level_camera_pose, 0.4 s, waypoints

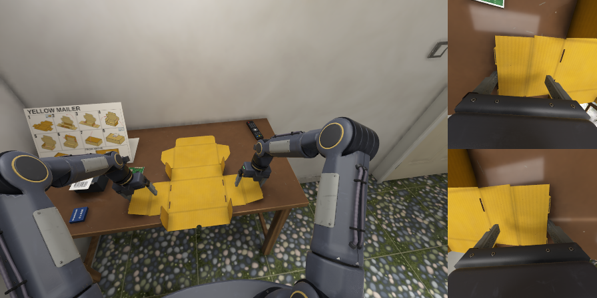R 111 729 507, -23 97 -3, 96 23 12, 101. L -343 728 449, 23 97 3, 96 -23 12, 101. Base. Camera 765, 0 71 71, 100 0 0
R528682377477597497596523512101 L414682362523597503596477512101 B500500500

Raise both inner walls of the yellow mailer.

R519665376468595496594532512059 L423665363531595504594469512060
